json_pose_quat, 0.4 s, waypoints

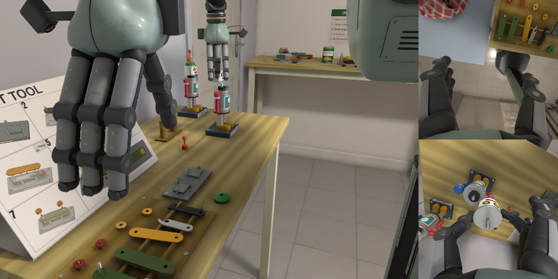R 483 -296 1074, -1 0 -100, -33 94 0, 42, tips 0 -32 144, 23 79 145, 0 28 146, -23 78 145. L 356 431 1147, 0 0 -100, 0 -100 0, 126, tips 0 76 145, 23 -74 147, 0 -74 147, -23 -74 147. Base. Camera 202 685 1269, 28 -88 -39, -96 -30 -1
{"right": {"position": [0.483, -0.296, 1.074], "rotation": [0.004, 0.168, -0.986, -0.002], "gripper": 0.042, "thumb": [0.000, -0.032, 0.144], "index": [0.023, 0.079, 0.145], "middle": [0.000, 0.028, 0.146], "ring": [-0.023, 0.078, 0.145]}, "left": {"position": [0.356, 0.431, 1.147], "rotation": [0.001, 1.000, 0.000, -0.001], "gripper": 0.126, "thumb": [0.000, 0.076, 0.145], "index": [0.023, -0.074, 0.147], "middle": [0.000, -0.074, 0.147], "ring": [-0.023, -0.074, 0.147]}, "base": [0.000, 0.000, 0.000]}

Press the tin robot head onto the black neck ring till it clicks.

{"right": {"position": [0.475, -0.332, 1.068], "rotation": [0.006, 0.130, -0.992, 0.001], "gripper": 0.028, "thumb": [0.000, -0.002, 0.133], "index": [0.023, 0.078, 0.145], "middle": [0.000, -0.016, 0.124]}}
